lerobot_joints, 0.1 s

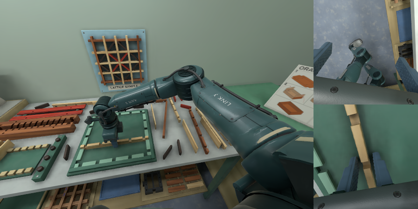R joints 94 8 -112 77 -82 69 -9, 493 -2 30, 1 1 -100, 97 -25 1, 25. L joints 93 94 -87 128 -86 95 81, 308 387 146, 0 0 -100, 72 -69 0, 110. Torso joints 400. Base. Head -24 36. Camera 109 -36 493, 73 -33 -59, -41 -91 0
{"right_j1.pos": 93.8, "right_j2.pos": 8.4, "right_j3.pos": -112.2, "right_j4.pos": 77.2, "right_j5.pos": -81.6, "right_j6.pos": 68.8, "right_j7.pos": -8.7, "right_grip.pos": 23, "left_j1.pos": 93.0, "left_j2.pos": 93.5, "left_j3.pos": -86.6, "left_j4.pos": 128.0, "left_j5.pos": -86.4, "left_j6.pos": 95.1, "left_j7.pos": 80.9, "left_grip.pos": 100, "t1.pos": 399.9, "forward.pos": 0.0, "left.pos": 0.0, "turn_left.pos": 0.0, "pan.pos": -24.5, "tilt.pos": 36.3}

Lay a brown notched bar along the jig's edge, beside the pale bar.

{"right_j1.pos": 94.4, "right_j2.pos": 8.6, "right_j3.pos": -111.9, "right_j4.pos": 77.5, "right_j5.pos": -81.2, "right_j6.pos": 69.4, "right_j7.pos": -8.7, "right_grip.pos": 23, "left_j1.pos": 93.0, "left_j2.pos": 93.6, "left_j3.pos": -86.6, "left_j4.pos": 128.0, "left_j5.pos": -86.4, "left_j6.pos": 95.1, "left_j7.pos": 81.0, "left_grip.pos": 100, "t1.pos": 400.0, "forward.pos": 0.0, "left.pos": 0.0, "turn_left.pos": 0.0, "pan.pos": -24.5, "tilt.pos": 36.3}
